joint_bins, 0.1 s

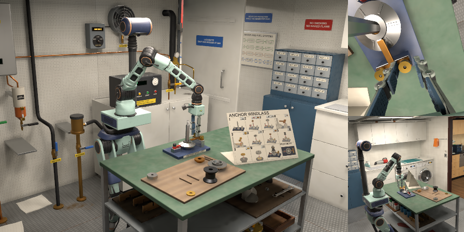R joints 6 41 50 104 140 -53 161, 451 244 957, 1 0 -100, -99 16 -1, 35. Torso joints 394. Base. Camera 1873 -1194 1640, -72 64 -28, 66 75 3

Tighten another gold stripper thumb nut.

129 129 130 128 127 128 122 65 128 128 128 128
